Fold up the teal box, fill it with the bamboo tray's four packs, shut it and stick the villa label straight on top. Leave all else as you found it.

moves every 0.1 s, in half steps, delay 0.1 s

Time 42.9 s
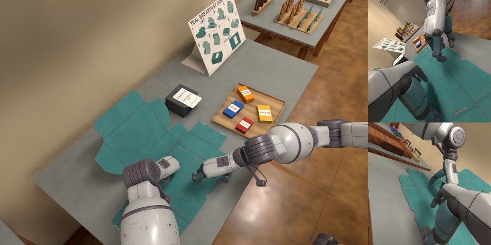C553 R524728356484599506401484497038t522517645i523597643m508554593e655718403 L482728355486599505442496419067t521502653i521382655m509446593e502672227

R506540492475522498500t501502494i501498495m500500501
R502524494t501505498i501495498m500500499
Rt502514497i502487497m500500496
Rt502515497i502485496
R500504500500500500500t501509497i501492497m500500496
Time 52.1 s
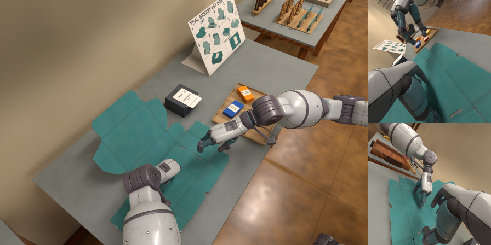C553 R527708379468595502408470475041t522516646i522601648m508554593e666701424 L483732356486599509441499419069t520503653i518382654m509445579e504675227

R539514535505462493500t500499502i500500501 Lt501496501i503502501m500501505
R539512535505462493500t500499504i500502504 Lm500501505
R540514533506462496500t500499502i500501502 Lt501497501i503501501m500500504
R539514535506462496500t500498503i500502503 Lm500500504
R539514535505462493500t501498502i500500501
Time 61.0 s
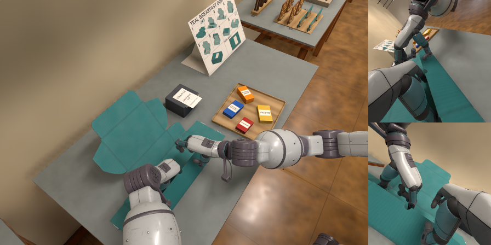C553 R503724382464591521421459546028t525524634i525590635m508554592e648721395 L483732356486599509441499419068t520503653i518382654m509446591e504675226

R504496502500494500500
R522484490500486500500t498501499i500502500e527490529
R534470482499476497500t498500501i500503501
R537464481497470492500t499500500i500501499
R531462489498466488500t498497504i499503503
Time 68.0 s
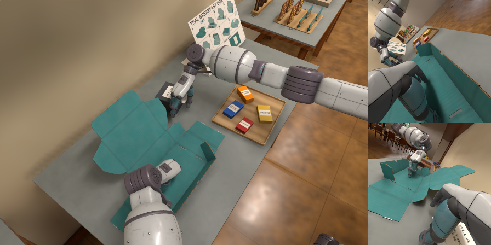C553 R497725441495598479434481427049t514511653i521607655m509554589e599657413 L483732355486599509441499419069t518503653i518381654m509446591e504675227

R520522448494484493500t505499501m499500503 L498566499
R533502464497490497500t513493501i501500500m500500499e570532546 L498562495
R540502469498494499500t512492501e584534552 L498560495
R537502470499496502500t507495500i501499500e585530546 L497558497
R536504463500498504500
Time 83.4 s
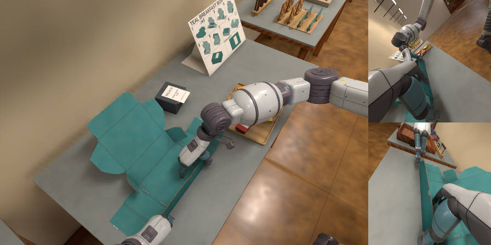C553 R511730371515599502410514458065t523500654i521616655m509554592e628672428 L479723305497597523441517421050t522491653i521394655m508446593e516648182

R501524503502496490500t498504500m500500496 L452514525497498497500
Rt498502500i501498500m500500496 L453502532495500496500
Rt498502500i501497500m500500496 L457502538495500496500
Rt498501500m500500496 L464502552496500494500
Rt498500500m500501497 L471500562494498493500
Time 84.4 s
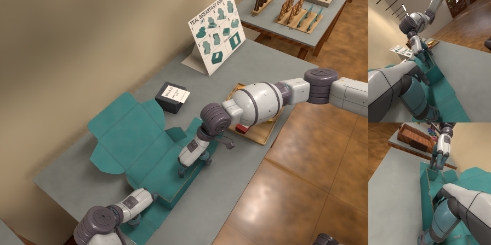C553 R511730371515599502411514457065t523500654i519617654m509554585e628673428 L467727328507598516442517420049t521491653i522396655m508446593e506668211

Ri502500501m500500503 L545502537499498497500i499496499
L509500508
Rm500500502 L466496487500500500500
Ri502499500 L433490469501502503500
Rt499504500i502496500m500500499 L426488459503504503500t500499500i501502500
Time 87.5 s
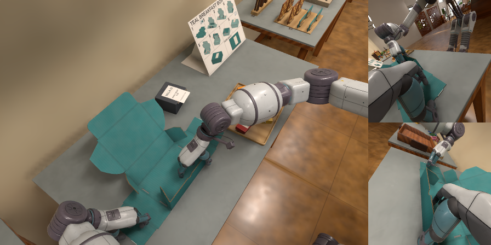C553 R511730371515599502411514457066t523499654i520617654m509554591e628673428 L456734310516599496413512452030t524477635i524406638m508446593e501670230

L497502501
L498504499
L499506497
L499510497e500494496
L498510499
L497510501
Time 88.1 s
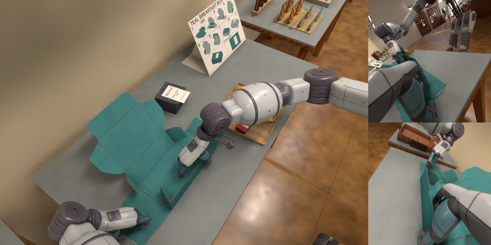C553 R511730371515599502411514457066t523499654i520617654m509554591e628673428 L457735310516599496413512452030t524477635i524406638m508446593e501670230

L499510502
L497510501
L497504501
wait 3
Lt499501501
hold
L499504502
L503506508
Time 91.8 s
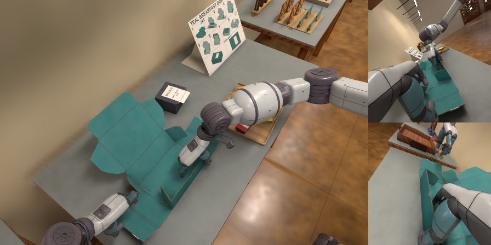C553 R511730371515599502411514457063t523501653i519615654m509554591e629673428 L454710317517596522457528414029t524477633i525409635m508446593e506662206

L475466493500460489500t499502505
L479472498501462487500t499503506i499496506
L480476500501464483500t499503506i499497505
L483484504500464480500t498502504i499497505
L486490507499466478500t498503505i499498504
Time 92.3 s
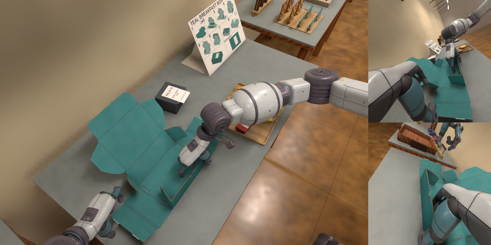C553 R511730371515599502411514457063t523501653i519615654m509554591e629673428 L448702315519594528491530405035t523481641i523403642m508446593e509656197

R502524501 L493498510498468475500i499498503
L495504511499470473500t500503505i499498504e502488490
L498508514498472471500i499498504
L499508517498472471500t501502504i500498505
L501508518498472469500i500498504
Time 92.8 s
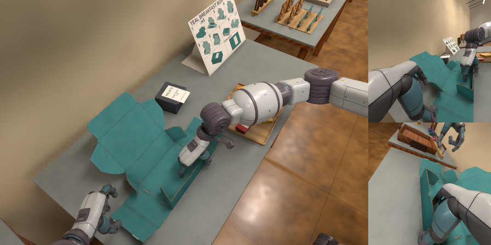C553 R511730371515599502411514457063t523501653i519616654m509554591e628673428 L448700318531589533524526406042t521485649i521399649m508446593e509653194

L502510516500472470500t500503503i500498502
L502510516499472471500i500498502
L500510515498474471500t501503501i500500501
L500510515498474471500t502504501i500497501
L502512516498472469500t500500501i500500501
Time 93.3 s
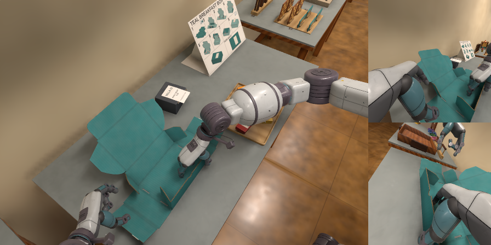C553 R511730371515599502411514457063t523502653i520616654m509554591e628673428 L449701322545579541551515415047t522489653i521395654m508446593e510653193

L504512515498472469500t499502501i500497501
L503510514498472471500t498499500i500501500
L503512514498474471500t499503500i500498500
L502510516499474471500t500502500
L504512517498472469500t500505500i500495500
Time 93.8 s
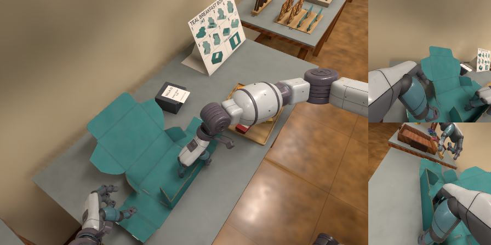C553 R511730371515599502411514457063t523502653i520616654m509554591e628673428 L451703326554567551572496430050t521491653i521394655m508446593e510652192

L504512515498472469500t500501500i500498500
L504510515498472471500t500504500i500496500
L504512515498474471500t500506500i500494500e500488496
L502508512498480480500t500508500i500493500e499490497
Le498492499
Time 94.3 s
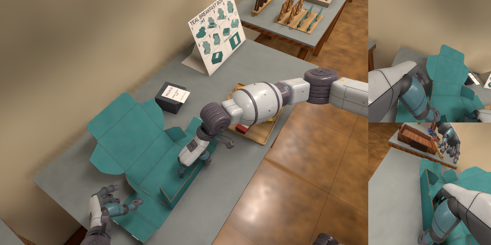C553 R511730371515599502411514457063t523502653i520617654m509554591e628673428 L453704330556553564582475449060t521497654i521387655m508446593e510650192

hold
hold
hold
Li500499500
Lt500507499i501490497m499497509
Lt499521494i504482492m498477533
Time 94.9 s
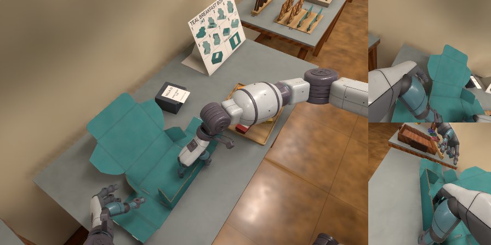C553 R511730371515599502411514457064t523502653i520617654m509554591e628673428 L453704331555551566583471453068t521503653i521381655m508446593e510649191

Lt499531487i507465481m497434546
Lt501532481i507468480m498412528
Lt500521484m500427505
Lt500511489i502492493
Lt500506493m500481493
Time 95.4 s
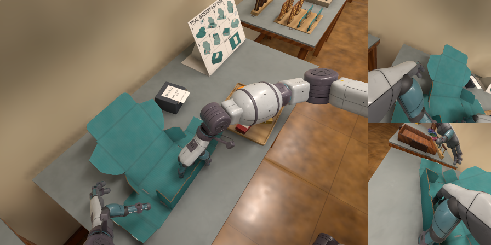C553 R511730371515599502411514457064t523502653i520617654m509554591e628673428 L453704331555551566583472453119t521541635i529342632m506353637e510649191

Lt501502497
L497504501501500498500t501497502i500502502m500497500
L498516506502498494500t500496502i500504503m500502502
L499534513505494489500t500500499i500501501m500501501
L502552525507492483500t500498501i500503503m500503503
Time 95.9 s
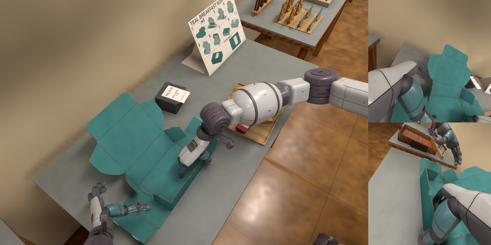C553 R511730371515599502411514457064t523502653i520618654m509554591e628673428 L453706332556550567583470453119t521542632i529343633m506342634e510650192

L505560535508492482500t500496505i501504504m500504504
L511560555504494482500t500494504i500504502m500502501
L517554575498496484500t500499501i500502501m500501501
L525540583497498488500t500498501i500501501m500501501e480528557
L533530573497498492500t500492505i500506504m500504502
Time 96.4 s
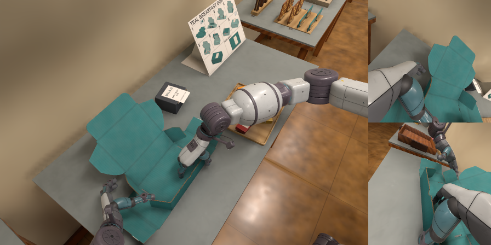C553 R511730371515599502411514457064t522502653i520617654m509554591e628673428 L457718345559539571580459456119t521538635i530347636m506345637e508660200

L535516546498498499500t500500501i500500501m500501501
L539510515500500504500t500498501i500501500m500501500
L536502492504500506500t500504499i500497499m500499500
L536502483504502506500
L530502482504502506500
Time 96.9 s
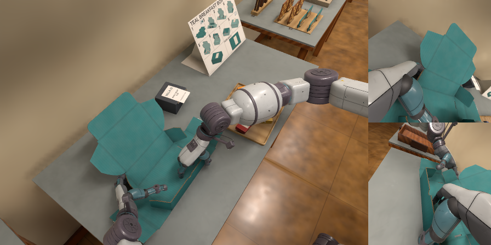C553 R511730371515599502411514457064t522502653i520618654m509554591e628673428 L465721352558539571581460457119t521535638i529348637m506347638e507662203

L524504484502500505500t500501499
L522504485502500505500i500502501
L522504485504500506500
L519512486506502511500i500503501
L512520492511502520500
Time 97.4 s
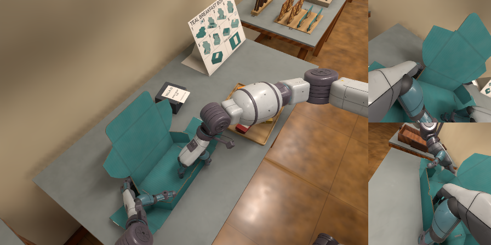C553 R511730371515599502411514456064t522502653i520618654m509554591e628673428 L473721347555541573583467455119t521537637i530346637m506346638e510659197

L506522496509502519500i500502501
hold
L499508502501500503500
hold
Lt495499501
L499508502502500501500i500501501
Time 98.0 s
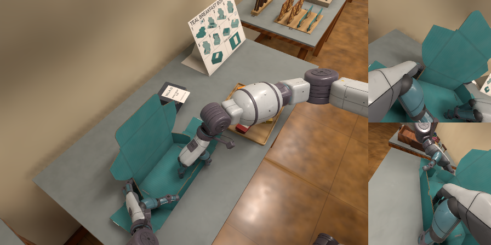C553 R511730371515599502411514457064t523502653i520618654m509554591e628673428 L474723346552543574585477453119t525538636i530348637m506346638e512661194

L499512502t494498501
L499514502t493498501
L501516503
Lt491497501i499501501
R501526503 L500516504
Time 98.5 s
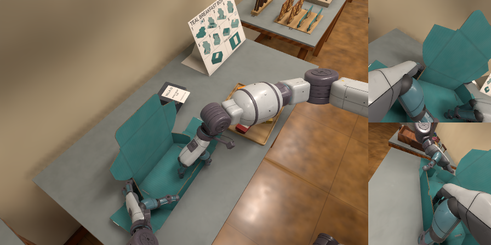C553 R511730371515599502411514457064t523502653i520618654m509554591e628673428 L474724346552542574585477453119t526539636i530348638m506346638e512662194

Lt489496502
Lt488495502
hold
Lt487494502
Lt486494503
Lt486494503
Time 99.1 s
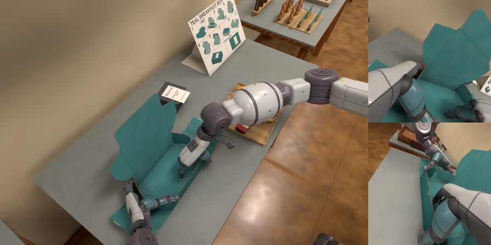C553 R511730371514599502411514457064t523502653i520618654m509554591e629673428 L474724346553542574585475453119t525539636i530347638m506346638e512662195

R498512499503506488500 L501516503t485493503i500501500
R493494495501516487500
R492464494501518487500 L500516504t484493503
R493430495501514492500t499497500 Lt483492503
R497406497502508494500i500501500m500500502e482448512
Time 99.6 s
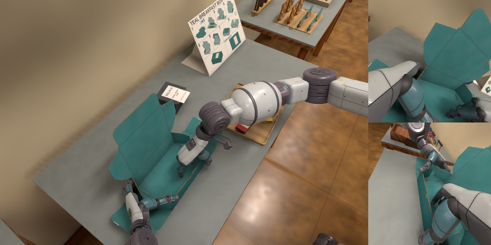C553 R511725370519598500408518465064t522502653i522617654m509554591e627672428 L473724346553542574585474454119t525540636i530348638m506346638e512661195

R499404497502506496500t500497500e484446513 L504514502t482491504
R498414499499504497500e486454511 Lt481490504
R498432499499504497500
R498456499 Lt481490504
R497480501 Li499501500
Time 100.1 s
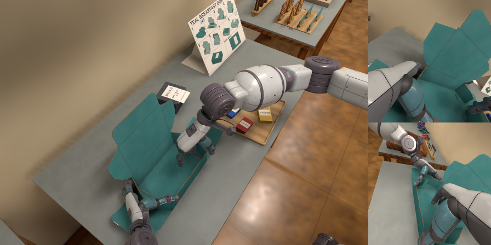C553 R511704369521598499407519470068t522498653i521618654m508554593e623661430 L473724346553542574585474454119t524539636i530348637m506346638e512661195

R497498501 Lt481489504
hold
Lm500501500
hold
Li500500501
R496506500 L503514503m500501501
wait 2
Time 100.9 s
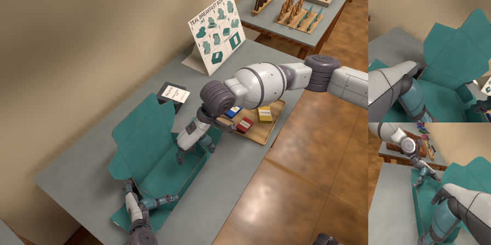C553 R511702369521598499407520470068t522498653i521618654m508554593e623659430 L473724346553542573585473454119t523538636i530347637m506346638e511661195

R496502500
L503514503i500502501
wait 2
Rt500498500i501502500m500500506 Lt482491503
Rt500495500i504506500m499507528 Lm500502500
Rt500491499i507508500m497537553
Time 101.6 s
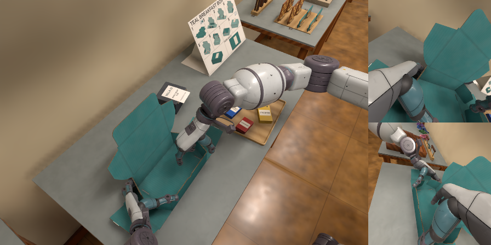C553 R510703369521598499407520470068t521498653i522619654m509554595e622659430 L473724346553542574585473454119t523538637i530347638m506346639e511661195

Rt500491499i507507500m493564550 Li501501500
Rt500494499i504505499m498559529
Rm503532506
Rt500499500m503518500 Lt482492503
hold
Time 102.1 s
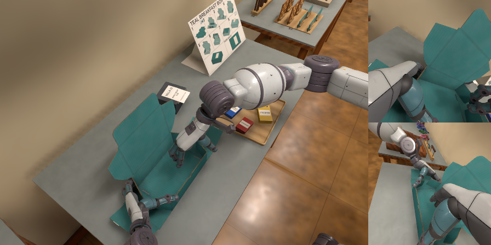C553 R510703369521598499407520470116t521487652i529626655m504620655e622659430 L473724346553542574585473454119t523538637i530348637m506347638e511661195

R498500506499498502500t500502501i500501500m500504500 Li500501501
R498494519499492513500
R498488534501486522500i501500500m500499500
R501484544501484527500t500504501i500498500m500497500
R501484544501482529500t500508502i500496501m500498500
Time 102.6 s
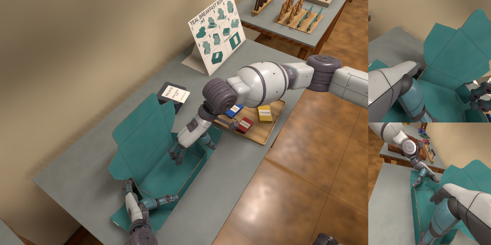C553 R510701373513599500407513465119t521488652i530627655m506628655e627660432 L473724346553542574585473454119t523538636i530348638m506347638e511661195

R499486543499482528500t500502501i500499500m500499500 Lt482491503
R499486543499482528500t500503500i500497500m500497500 Lm500501501
R501486544500484526500i500497500m500496500
R502490546500484526500i500497500m500495500e554512517 Li499500500
R502492546500484526500i500497500m500495500e553512514
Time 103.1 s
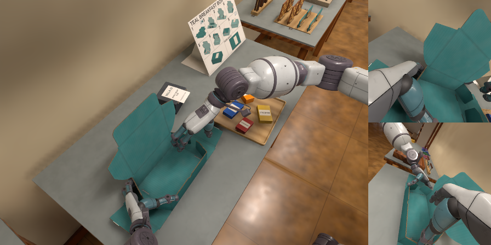C553 R510697384489599501413491451109t521493653i530621655m506624655e641664437 L473724346553542574585473454119t523538636i530348638m506347639e511661195

R506498546500484526500t500503500m500495500 Lt482490504
R509502545500484524500t500496499i500497499m500495500
R512506549499484522500t500493499m500495500 Li501500500
R513512549499486522500i500496500m500495500
R516520553498486519500i500494500m500495500
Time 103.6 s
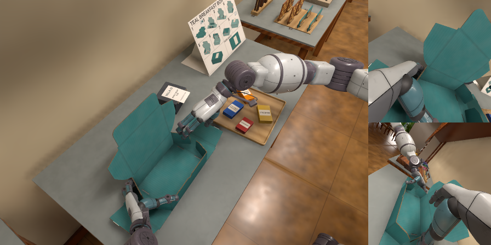C553 R511695395467595498425473439104t521492653i530616654m506616655e654669440 L473724346553542574585474454119t523538637i529347637m506347639e511661195

R523526553499488517500i500494500m500495500
R524528554499488517500i500495500m500495500
R529534554499488517500i500494500m500495500
R529534554498488514500t500507502i500497501m500499500e545532491
R529536554498490514500t500518503i500491500m500496499e540530489 Lt481490504
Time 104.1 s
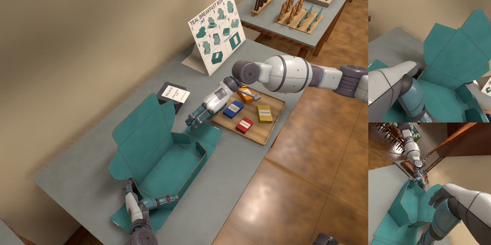C553 R517701408453588493438461432098t521490653i530608655m506608655e667677439 L473724346553542574585473454119t523538637i530347637m506347639e511661195

R526536555498490514500t500504500i500497500m500497500e536532487
R527534553500490515500t500501498i500497499m500495500 Li500501501
R523530547501490513500t500500498i500498500m500495500 L503514503
R513518530t500506499
R502510510499498502500t500509500
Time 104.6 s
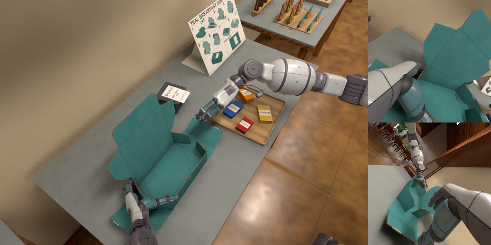C553 R525708421442581488450453427082t522500653i529601654m506602654e676686435 L473724346553542574585473454119t523538637i530347638m506347639e511661195

Rt500510500 Li500501500
Rt500511500
Ri500495500m500497500
Rt501516499i500489499m500494499 Lt490493504m500501500
Rt500501500i500501500m500501500 L506514501t496495503i500502501m500502501
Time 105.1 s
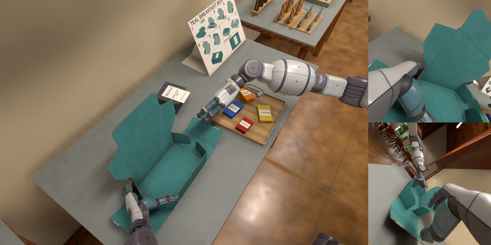C553 R525709422442580487452453427064t522514653i529599655m506599654e676687435 L473724346553542574585473454119t523538637i530348637m506347639e511661195

L509512500t498490506i500506503m500504501
Lt496484509i499510505m500507502
L506512502t495483510i499510505
Lt494484508
Lm500505502
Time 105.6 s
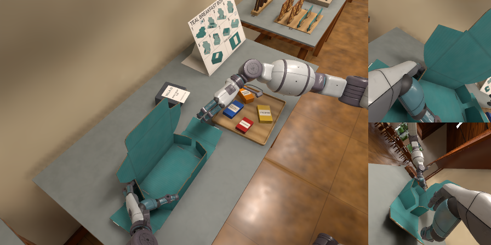C553 R525709422442580487451453426063t522516653i529599655m506600654e676686435 L474724345553542573585475453119t530534640i530355641m506349639e512662194

hold
Lt491490505
Li500502501
R500502500 L505514504t491492504
R505502498 L505516504
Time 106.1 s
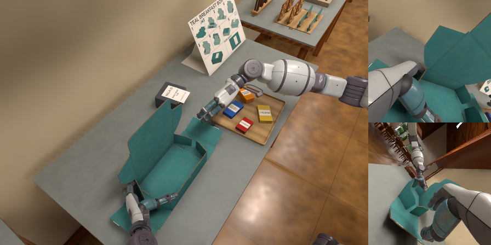C553 R525709422442580487451453426064t522516653i529599655m506600654e676686435 L474724345553542574585475453119t531530642i529356641m506349639e512662194

R505502498 Lt490492504m500504503
R504502500 L506516502t490495503i500500501
Lt489497501i500498500m500503502
Lt489498500i500498499m499502501
L505516504t488498501i500498499m499502501
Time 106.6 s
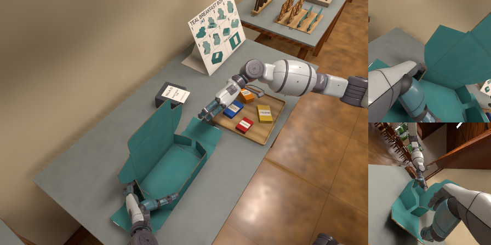C553 R526709421442580487451453427064t522516653i529599655m506600654e677687435 L474725345553542574585476453119t533533641i530355642m507349640e512662194

Lt488499500i500498499m499502501
Lt488500500i500498499m499502501
hold
Lt488500500m499502501
Li500499500
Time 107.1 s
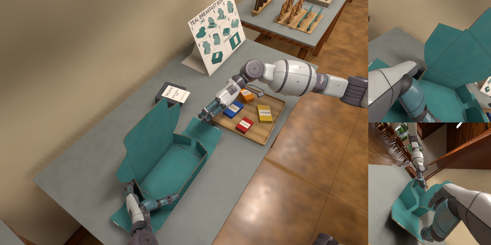C553 R526709422442580487451453427064t522516653i529599655m506600654e677687435 L474725345553542574585476453119t533535640i530351640m507348640e512662194

hold
L504516502m499502501
hold
Lt489496502i500501500
R500506500t500498500i500503500m500502500 Lt489494503m499503501
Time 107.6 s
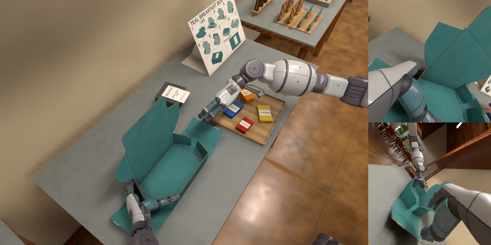C553 R526709422442580487451453427064t522516653i529599655m506600654e677687435 L474725345553542574585476453119t533538638i530350640m507348640e512662194

R500530500t500497500i500504500m500503500 Li500502501
R503554499501500498500 Lt489492505
R502574496504500495500e500516489 L503514503t489490506i500503502m499504502
R496576489509498493500e494510493 Li499503502
R486562477513498490500e482500496
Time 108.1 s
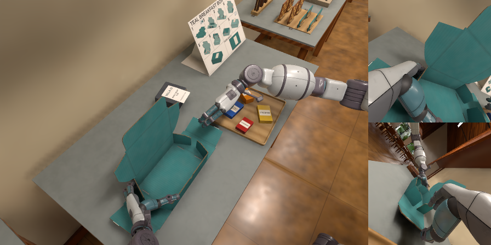C553 R527718421443581488451454426069t521513653i529603655m506603654e678690433 L474725345552542574585476454119t533538638i530351640m507348640e512662194

R478544466511498490500e474496500 L506516502i500502501
R472518459508500492500 Lt488493504m499503501
R472514455502500496500 Li500501500
R470502454499500502500 Lt488494503
R471502457497500503500 Lt488495503i500499500m499502501
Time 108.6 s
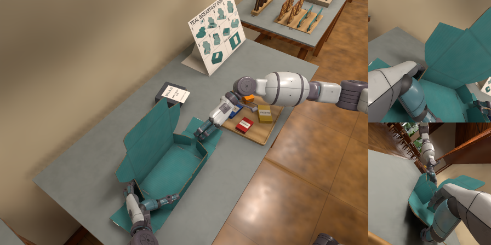C553 R522728413448585493449463422070t521513653i529603655m506603654e672690432 L474725345553542574585475453119t534537639i530352641m507349641e512662194

R475504463
R478504471
R482502477 Lt488495503
R486496481503500499500 Lt488495502i499501500
R487490484507500494500t502503501 Lt488495502
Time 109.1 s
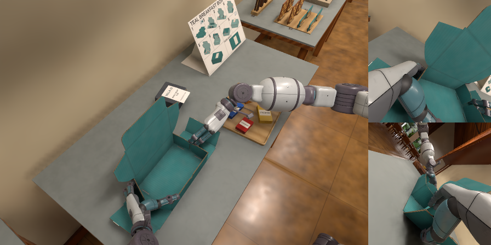C553 R517728405447585492450461423072t520511653i529603655m506603654e667692430 L474726345553542574585476453119t534538638i531350640m507348641e512662194

R489482486510500491500e479466519
R486478483515498485500t502507500i500498500m500499500e468452523 Lt488493504i500502501
R485478478521498481500t501514500i500494500m500497500e457444525 Lt488492505i500503502m499504501
R481476472527498479500t502522499i500490499m500495500 Lt488491505
R479478467528500480500t502527498i500488499m500494499
